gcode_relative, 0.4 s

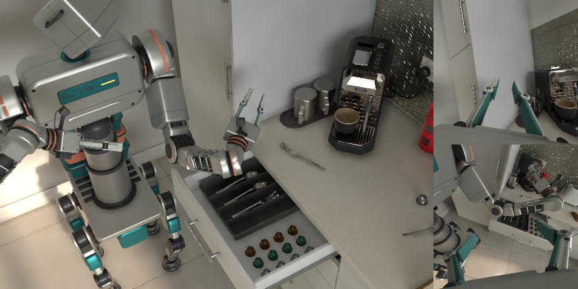R 417 -38 419, -4 81 -58, 84 35 42, 144. L 475 457 433, -64 74 21, 67 67 -32, 36. Camera 1613 -241 1512, -65 31 -69, 48 88 -5

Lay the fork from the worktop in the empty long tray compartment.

T1 G91 G1 X-0.6 Y0.5 Z41.5 A0.0 B-0.5 C0.0 S143.9
T2 G91 G1 X-1.3 Y0.0 Z41.0
